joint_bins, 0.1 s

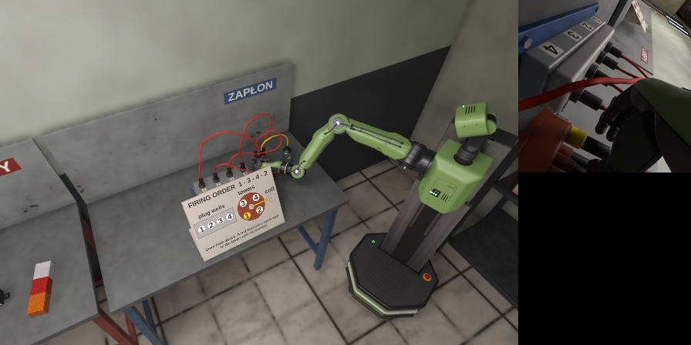R joints -44 102 85 -69 48, 391 -769 154, -30 -95 -8, 95 -30 1, 31, tips 16 24 124, 24 69 125, 6 69 125, -10 40 66. Torso joints 637. Base. Camera 1238 22 1348, -49 -46 -75, -67 74 -1

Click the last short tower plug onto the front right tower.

130 128 134 122 126 76 128 128 128 128 128 128 128 128 128 128 128 128 128 128 128 128
